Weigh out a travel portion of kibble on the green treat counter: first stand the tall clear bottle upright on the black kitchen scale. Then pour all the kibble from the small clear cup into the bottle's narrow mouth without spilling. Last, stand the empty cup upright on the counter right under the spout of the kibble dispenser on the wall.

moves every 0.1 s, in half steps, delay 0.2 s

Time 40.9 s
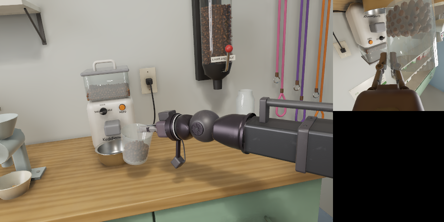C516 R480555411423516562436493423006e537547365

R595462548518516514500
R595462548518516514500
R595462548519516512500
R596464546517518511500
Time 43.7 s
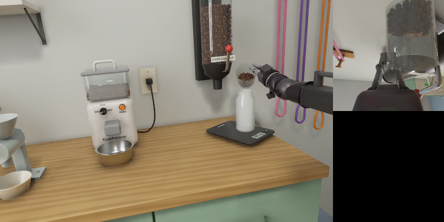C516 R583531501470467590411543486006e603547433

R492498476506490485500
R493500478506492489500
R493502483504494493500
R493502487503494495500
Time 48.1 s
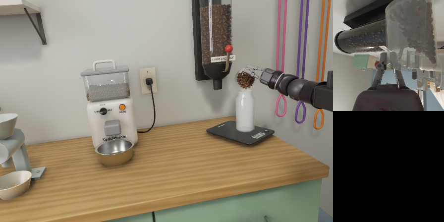C516 R574530486433466566459591506006e610547428

R501500498
hold
R499500497503500499500
R498500499
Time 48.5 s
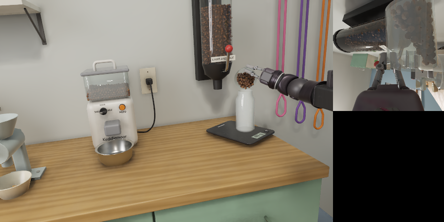C516 R573530485433466566460591507006e610547428

R498500499503500499500
hold
R500498500501500498500
R500500500502500496500
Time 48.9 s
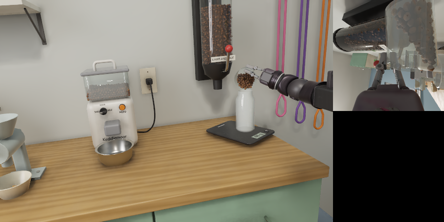C516 R573530485433465565461592508006e610547428

hold
R501500498501500498500
R499500497501500498500
hold
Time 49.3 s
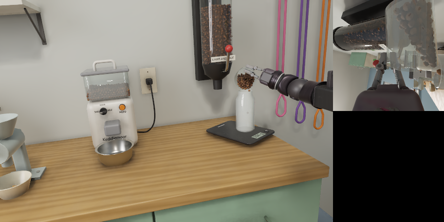C516 R573530485432466565462592509006e610547428

R500500500501500498500
R500500500
R500500500501500498500
R498500499502500496500
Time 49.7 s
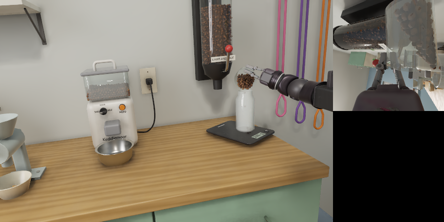C516 R573530485432466565463592510006e610547428

hold
R500500500501500498500
R500500500501500498500
hold
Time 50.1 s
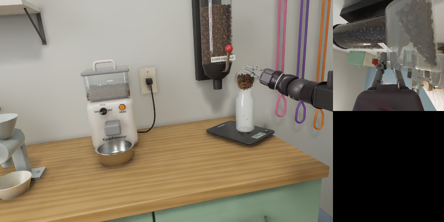C516 R573530484431466564464593511006e610547428

R500500500501500498500
R501500498502500496500
hold
R500500500501500498500
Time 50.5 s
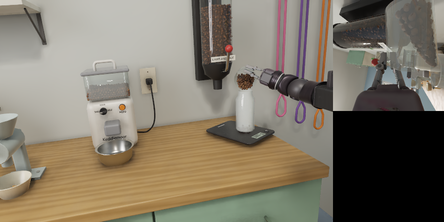C516 R572530484431466564465593512006e610547428

R498500499501500498500
hold
R501500498501500498500
R500500500502500496500
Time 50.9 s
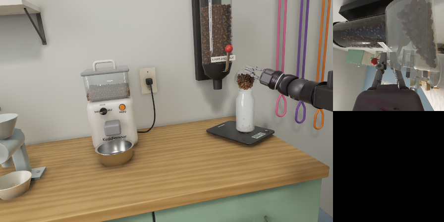C516 R572530484431466563466593513006e610547428

hold
R498500499501500498500
R499500497501500498500
R501500498501500498500
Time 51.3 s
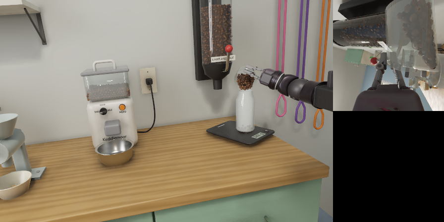C516 R572530484430466563467593514006e610547428

R500500500501500498500
R500500500502500496500
hold
hold
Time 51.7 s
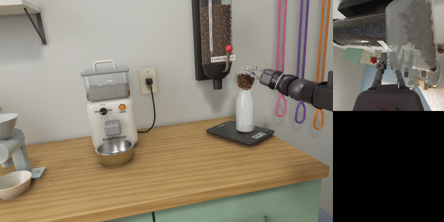C516 R572530484430466563468593515006e610547428

R500500500501502498500
R499500497
R499500497501500498500
hold
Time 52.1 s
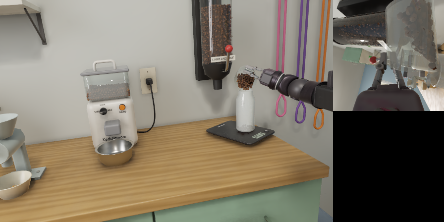C516 R572530483430466563469594516006e610547428

R500500500502500496500
hold
R500500500501500498500
R500500500501500498500
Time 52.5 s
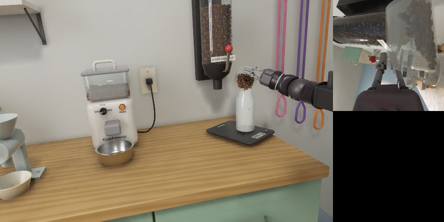C516 R572531483429466562471594518006e610547428

hold
hold
hold
hold
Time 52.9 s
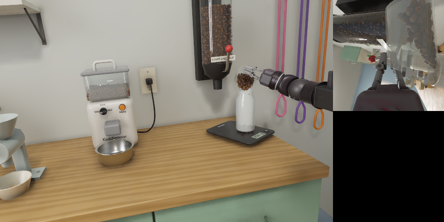C516 R572531483429466562471594519006e610547428

hold
hold
R501500498
hold
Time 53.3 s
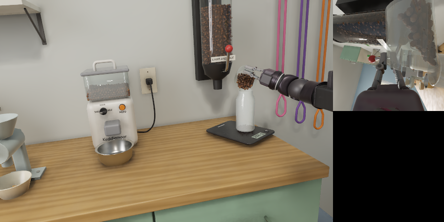C516 R572531483429466562471594519006e610547428

R501502498501500498500
R501502498502500496500
hold
R500500500501500498500
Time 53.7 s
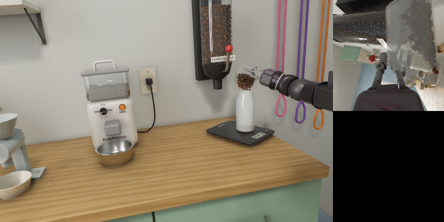C516 R572531483429466562472594519006e611547427

R498500499501500498500
R498500499501500498500
R499500497501500498500
R501500498502500496500
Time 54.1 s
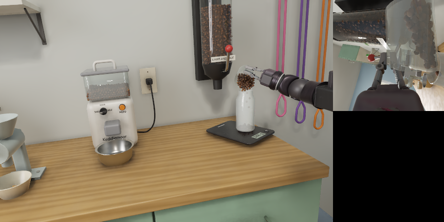C516 R571531482428467561473594520006e611547427

hold
R500500500502502496500
R498500499
R497500496502500496500
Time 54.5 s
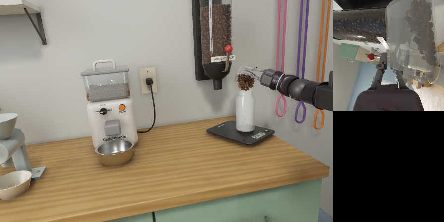C516 R572531482428467561474594521006e611547427

R499500497502500496500
R499500497502500496500
R499500497504500497500
R499500497505500496500
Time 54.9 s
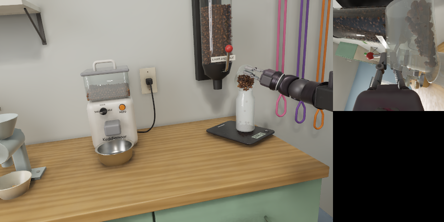C516 R571531481428467561476594523006e610547427

R499500497505500496500
R499500497505500496500
R497500496505502496500
R497500496505502496500
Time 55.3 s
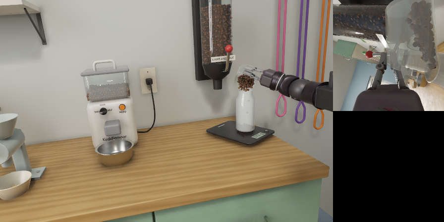C516 R571531481427467560479594526006e611547426

R497500496505500494500
R497500496505500494500
R497500496505502494500
R497500496505502494500
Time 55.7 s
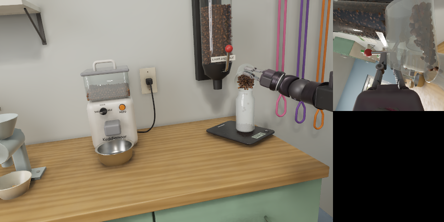C516 R570531480426467559482594529006e610547426

R497500496505502494500
R498500495505502494500
R498500495505502494500
R497500496505500494500
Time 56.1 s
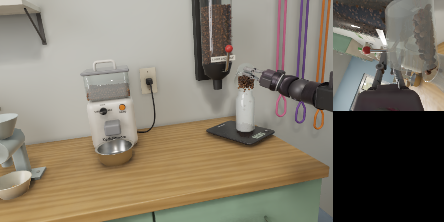C516 R570532479426468559486593534006e610547425

R497502496505500494500
R497502496505502494500
R498500495505502494500
R497500496505502494500
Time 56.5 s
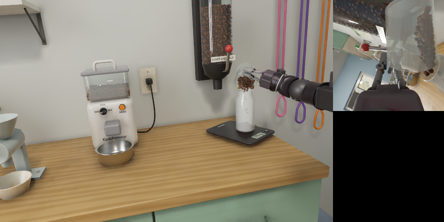C516 R569532478425469558491592538006e610547425

R499500497505502494500
R499500497505502494500
R499500497
hold
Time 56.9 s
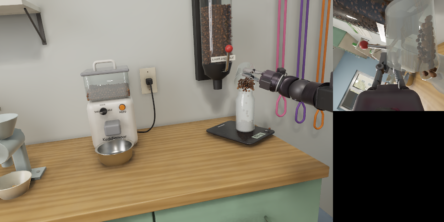C516 R568532477424469558495591542006e610547424

hold
hold
hold
hold
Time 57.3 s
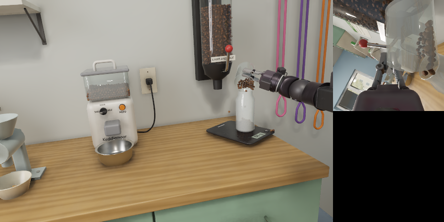C516 R568532477424470558497590543006e610547424

hold
hold
hold
hold
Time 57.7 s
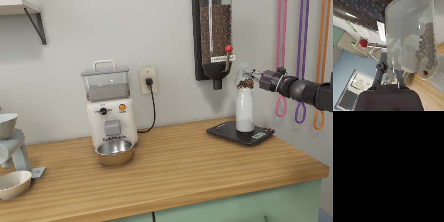C516 R568532477424470558497590543006e610547424

hold
hold
hold
hold
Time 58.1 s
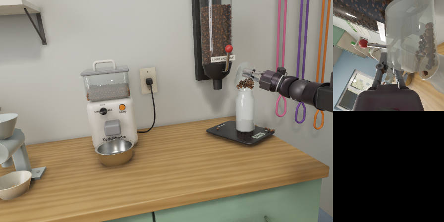C516 R568532477424470558497590543006e610547424

hold
hold
hold
hold
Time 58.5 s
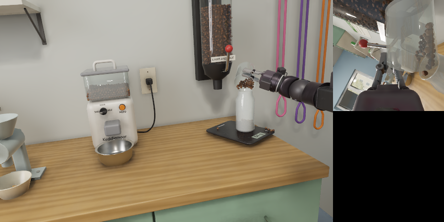C516 R568532477424470558497590543006e610547424

hold
hold
R502498501497500501500
R502498501496498503500
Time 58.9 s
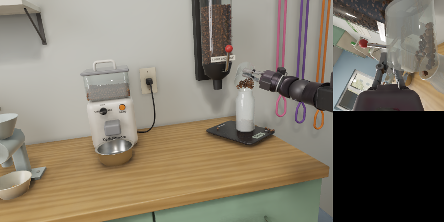C516 R568532477424470558497590543006e610547424

R504498502495498504500
R503498504495498504500
R503498504495498506500
R503498504494498508500
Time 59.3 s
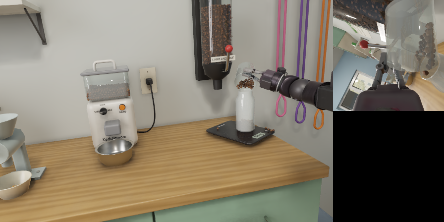C516 R569532477424470558495591541006e610547424

R504498505494498508500
R504498505494498508500
R504498505494498508500
R503498504494498508500
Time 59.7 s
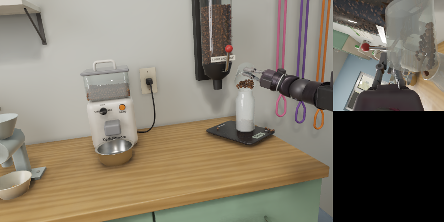C516 R570532478425469558489593536006e610547425

R503498504492498507500
R504500505492500507500
R504498505494500508500
R504498505494498508500
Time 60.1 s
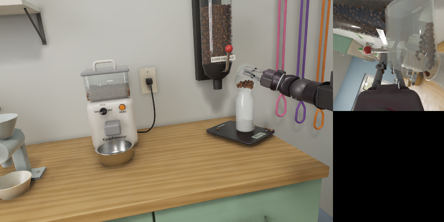C516 R570531479426468559484594531006e611547425

R504498505494498508500
R504498505494498508500
R503498504494498508500
R503500504494500508500
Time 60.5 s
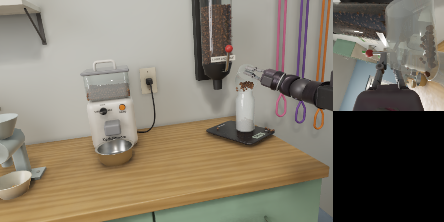C516 R571531480427467560479594525006e611547426

R503500506492500507500
R503498506492500507500
R504498505494500508500
R503498504494498508500
